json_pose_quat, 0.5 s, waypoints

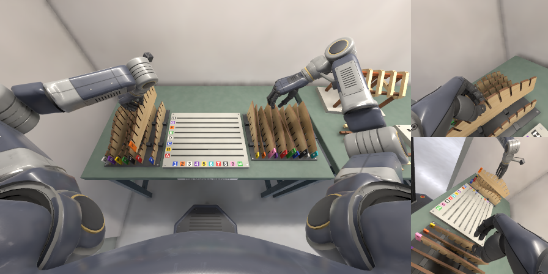R 544 -310 236, 0 0 -100, 0 100 0, 16, tips 15 32 124, 24 62 125, 6 63 125, -9 40 66, -22 39 59. L 555 293 239, 27 1 -96, -14 -99 -4, 1, tips 15 -39 124, 22 -55 126, 4 -54 125, -12 -52 122, -28 -51 109. Base. Head 0 57. Camera 104 0 664, 54 0 -84, 0 -100 0
{"right": {"position": [0.544, -0.310, 0.236], "rotation": [0.002, 0.000, 1.000, 0.000], "gripper": 0.016, "thumb": [0.015, 0.032, 0.124], "index": [0.024, 0.062, 0.125], "middle": [0.006, 0.063, 0.125], "ring": [-0.009, 0.040, 0.066], "little": [-0.022, 0.039, 0.059]}, "left": {"position": [0.555, 0.293, 0.239], "rotation": [0.013, -0.988, 0.072, -0.133], "gripper": 0.001, "thumb": [0.015, -0.039, 0.124], "index": [0.022, -0.055, 0.126], "middle": [0.004, -0.054, 0.125], "ring": [-0.012, -0.052, 0.122], "little": [-0.028, -0.051, 0.109]}, "base": [0.000, 0.000, 0.000], "head": [0.001, 0.999]}

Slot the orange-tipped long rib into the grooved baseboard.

{"right": {"position": [0.544, -0.311, 0.236], "thumb": [0.015, 0.031, 0.124], "middle": [0.006, 0.062, 0.125], "little": [-0.021, 0.039, 0.060]}, "left": {"position": [0.562, 0.229, 0.270], "rotation": [-0.008, -0.964, 0.232, -0.131], "gripper": 0.000, "thumb": [0.017, -0.059, 0.117], "index": [0.020, -0.042, 0.121], "middle": [0.005, -0.050, 0.122], "ring": [-0.012, -0.050, 0.120]}}
